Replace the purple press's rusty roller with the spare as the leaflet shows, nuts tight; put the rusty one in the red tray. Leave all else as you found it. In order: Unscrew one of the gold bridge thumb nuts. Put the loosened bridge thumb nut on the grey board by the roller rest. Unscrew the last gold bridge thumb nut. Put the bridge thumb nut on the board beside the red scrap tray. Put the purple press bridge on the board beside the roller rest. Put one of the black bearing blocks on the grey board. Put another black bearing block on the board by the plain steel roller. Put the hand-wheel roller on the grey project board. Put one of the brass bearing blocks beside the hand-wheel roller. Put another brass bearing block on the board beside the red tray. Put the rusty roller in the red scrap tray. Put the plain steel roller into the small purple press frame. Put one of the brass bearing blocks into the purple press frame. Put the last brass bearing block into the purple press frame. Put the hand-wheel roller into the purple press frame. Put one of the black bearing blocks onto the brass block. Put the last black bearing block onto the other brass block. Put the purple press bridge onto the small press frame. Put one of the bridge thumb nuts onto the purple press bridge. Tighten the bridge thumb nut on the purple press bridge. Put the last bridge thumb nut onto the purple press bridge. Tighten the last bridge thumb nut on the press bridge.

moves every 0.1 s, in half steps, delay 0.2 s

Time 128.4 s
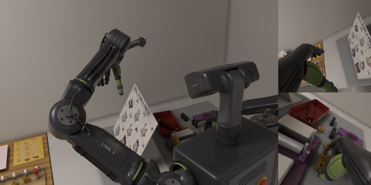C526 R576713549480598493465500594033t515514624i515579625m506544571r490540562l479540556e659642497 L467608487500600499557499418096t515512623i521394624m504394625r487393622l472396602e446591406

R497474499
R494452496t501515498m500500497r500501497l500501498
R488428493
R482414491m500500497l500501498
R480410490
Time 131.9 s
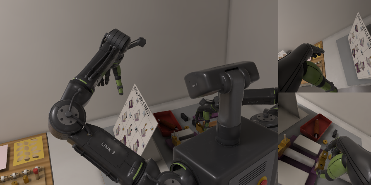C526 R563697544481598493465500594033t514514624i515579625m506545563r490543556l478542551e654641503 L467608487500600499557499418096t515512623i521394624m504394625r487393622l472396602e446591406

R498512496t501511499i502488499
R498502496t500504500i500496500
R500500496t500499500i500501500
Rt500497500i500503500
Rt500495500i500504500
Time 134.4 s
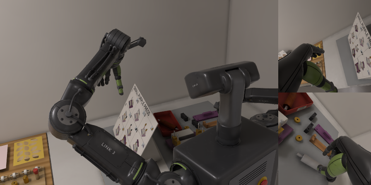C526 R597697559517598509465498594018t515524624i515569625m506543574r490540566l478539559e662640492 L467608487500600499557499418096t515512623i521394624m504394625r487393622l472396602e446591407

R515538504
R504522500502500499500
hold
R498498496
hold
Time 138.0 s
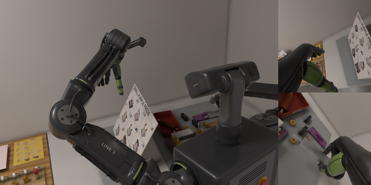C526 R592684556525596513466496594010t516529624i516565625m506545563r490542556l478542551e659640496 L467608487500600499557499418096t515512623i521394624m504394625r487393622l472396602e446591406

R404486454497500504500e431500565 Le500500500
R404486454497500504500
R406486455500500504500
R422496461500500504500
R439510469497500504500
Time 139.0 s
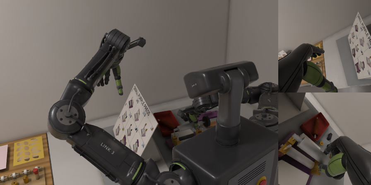C526 R553693540519598510466497594010t516529624i516565625m506545563r490542556l478542551e629645520 L467608487500600499557499418096t515512623i521394624m504394625r487393622l472396602e446591406

R500504496
R498494496
hold
R499494498502500499500
R499496498504500494500
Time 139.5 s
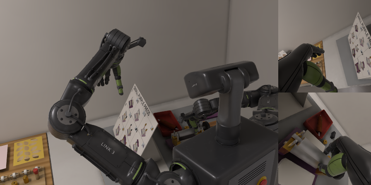C526 R553699540519598510465497594010t516529624i516565625m506545563r490542556l478542551e629648520 L467608487500600499557499418096t515512623i521394624m504394625r487393622l472396602e446591406

R499498498506500489500
R499500498504500489500
R498502496504500494500
R498500496
R496498495
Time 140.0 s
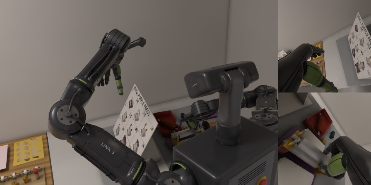C526 R553700541525596513465497594010t516529624i516565625m506545563r490542556l478542551e626649521 L467608487500600499557499418096t515512623i521394624m504394625r487393622l472396602e446591406

R496500495499500503500
R500504496496500506500
R501506497497500508500
R502504499499500507500
R501502497498500505500
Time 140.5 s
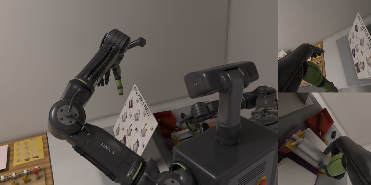C526 R553702540523597512465497594010t516529624i516565625m506545563r490542556l478542551e626650521 L467608487500600499557499418096t515512623i521394624m504394625r487393622l472396602e446591406

R501504497t501513496i501486496r500501500
R501504497t500505499i500495499
R501500497t500499500i500501500r500499500
Rt500497500i501503500r500499500
R501500497t500496500i501504500
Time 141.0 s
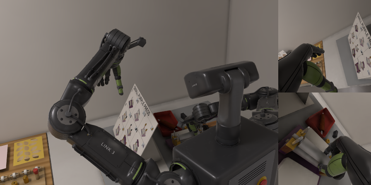C526 R553704540520597511465496594011t515529624i515565625m506545563r490543556l478542551e629650520 L467608487500600499557499418096t515512623i521394624m504394625r487393622l472396602e446591406

hold
Rt500497500m500500502r500500501l500499501
Ri499501500m500499506r500498503l501497503
Rr500499506l500499504
R498484496i499501500m500500506r500499504l500499503
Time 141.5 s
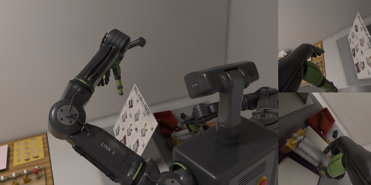C526 R553704540520597511465497594018t515524624i516570625m506544564r490542557l478541551e629650520 L467608487500600499557499418096t515512623i521394624m504394625r487393622l472396602e446591406

R498460496m500500506r500500503l500500505
R501436497m500500502r500500502
R501420497m500500502r500500502l501499504e502464504
R503426505t500487500i500512500m500500502r500500502l501500502
R506450522499500503500t500485500i500514500r500500502
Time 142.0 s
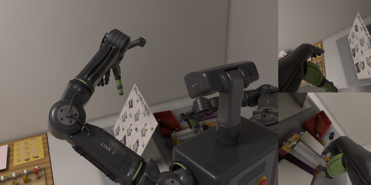C526 R553694540520597511465497594019t515523624i515571625m506543572r490540563l478539558e629648520 L467608487500600499557499418096t515512623i521394624m504394625r487393622l472396602e446591406

R512474545496500506500r500500502
R520490572495500509500r500500502
R523496587494500511500
R523498582494500511500
R519506573496500511500
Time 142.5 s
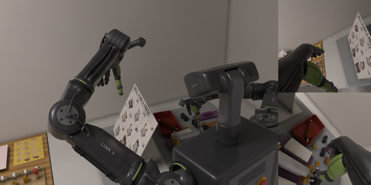C526 R556685553515599508466498594040t515509624i515585625m506543574r490540566l479539559e633643519 L467608487500600499557499418096t515512623i521394624m504394625r487393622l472396602e446591406

R516522563498500510500
R515542561497500508500
R516558563495500509500
R516564563496500511500
R515566559498500510500
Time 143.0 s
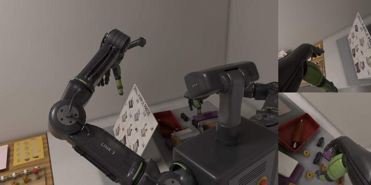C526 R561692572506600503466499594040t515508624i515585625m506543574r490540566l479539559e637644516 L467608487500600499557499418096t515512623i521394624m504394625r487393622l472396602e446591406

R511560543498500505500
R505552520499500503500
R501536506
R499514498
hold
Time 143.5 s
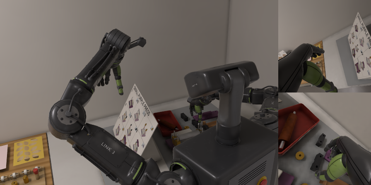C526 R564709584500600499466501594040t515508624i515585625m506543574r490540566l479539559e635649517 L467608487500600499557499418096t515512623i521394624m504394625r487393622l472396602e446591406

hold
hold
R501514497
R502528499500498500500t500507500i500494500
R501526497i500490500
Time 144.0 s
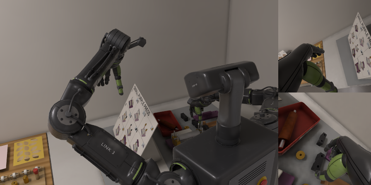C526 R564710584500600500466500594040t515508624i515585625m506543574r490540566l479539559e635650517 L467608487500600499557499418096t515512623i521394624m504394625r487393622l472396602e446591406

R501512497i500495500
R500504496t500501500i500499500
R500502496t500507500i500495500m500500499r500500499l500500499
Rt501511499i501489499m500500497r500500497l500500497
Rt501513499i501486498
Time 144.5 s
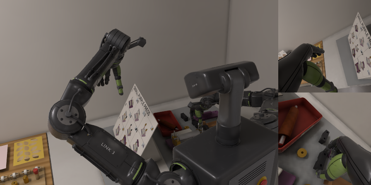C526 R565715584500600500465500594035t515512624i515581625m506543574r490540566l479539559e634652517 L467608487500600499557499418096t515512623i521394624m504394625r487393622l472396602e446591406

Rt501514499i501486498m500500497r500500497
Rm500500497r500500497l501501498
Rm500500497l501501498
R501494497m500500497r500500497l501501498
R501490497m500500497r500500497l500500498
R499486498
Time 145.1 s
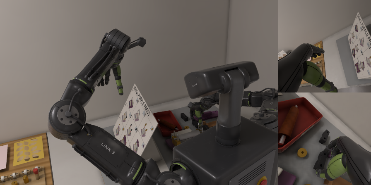C526 R565715584500600500465500594033t515514624i515579625m506544569r490540561l479540555e634652517 L467608487500600499557499418096t515512623i521394624m504394625r487393622l472396602e446591406

R497478495t501514498m500500497r500501497l500500498
R489462481
R479448464
R467436445m500501498r499501499l500501499
R460432433e501480502
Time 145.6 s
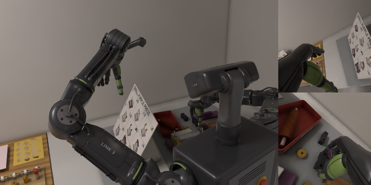C526 R564711583500600500465500594033t515514624i515579625m506544565r491541557l479540552e635650517 L467608487500600499557499418096t515512623i521394624m504394625r487393622l472396602e446591406

R455430428e490480507
R455430428r500502499e483482510
R455434426e482480513
R454442425e470488516
R450460417e465492519
